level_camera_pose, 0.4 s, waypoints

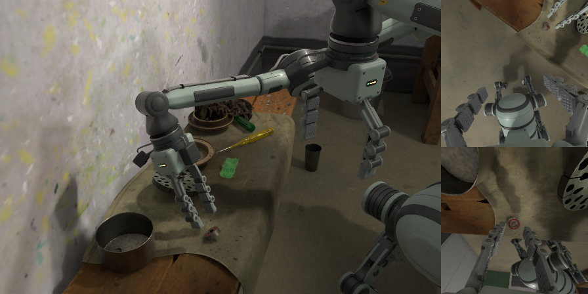R -49 550 627, 35 92 -19, 47 0 88, 42. L 172 346 522, 0 100 0, -48 0 88, 116. Camera 614, -1 53 85, 100 2 0
R488638407535592481547500588042 L543586381500600500452500588116

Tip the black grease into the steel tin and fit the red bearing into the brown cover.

R491646405
